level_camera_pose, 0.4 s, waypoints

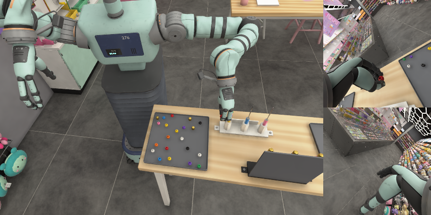R -323 343 349, 0 100 0, -3 0 -100, 81, tips 13 -10 103, 18 89 104, 3 90 105. L 167 610 432, 0 100 0, -16 0 99, 10, tips 13 -28 104, 20 -51 106, 6 -49 105. Base. Camera 1592, -7 78 62, 100 9 0
R419586337500600500497500400081t500500500i500500500m500500500 L542652358500600500484500599010t500500500i500500500m500500500 B500500500

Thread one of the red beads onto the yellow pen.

R419585337500600500497500400081 L555645371500600500484500599008t500499500i500501500m500501500
